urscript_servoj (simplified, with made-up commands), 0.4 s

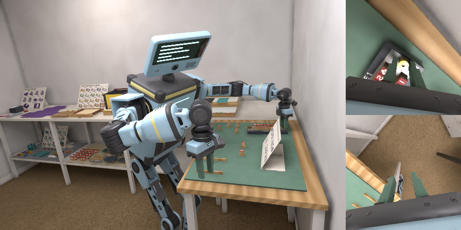R joints 114 54 -77 85 -90 104 39, 540 -373 214, 0 1 -100, -14 -99 -1, 36. L joints 93 65 -73 66 -97 85 -132, 520 569 48, 1 0 -100, 74 -68 1, 26. Torso joints 444. Base. Camera 941 -953 633, -64 71 -29, 76 64 -11
right: servoj([1.9970, 0.9410, -1.3473, 1.4858, -1.5644, 1.8233, 0.6890])
right: rq_move(172)
left: servoj([1.6200, 1.1353, -1.2818, 1.1593, -1.6905, 1.4881, -2.3053])
left: rq_move(194)
set_torso([0.444])
set_base([0.000, 0.000, 0.0000])

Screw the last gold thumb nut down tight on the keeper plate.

left: servoj([1.5935, 1.1319, -1.2388, 1.1588, -1.7064, 1.5019, -1.3909])
